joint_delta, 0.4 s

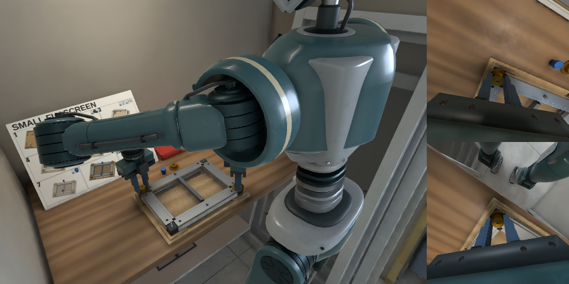R joints 56 15 -101 117 -128 89 67, 232 4 877, 0 0 -100, -64 77 0, 25. L joints 79 44 -110 93 -100 63 -124, 457 231 876, 0 0 -100, 6 -100 0, 24. Torso joints 499. Base. Camera -208 524 1479, 61 -58 -54, -71 -71 -4

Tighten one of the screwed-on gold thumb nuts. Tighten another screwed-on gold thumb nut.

R487502512500491511558491 L500500500500500500497492
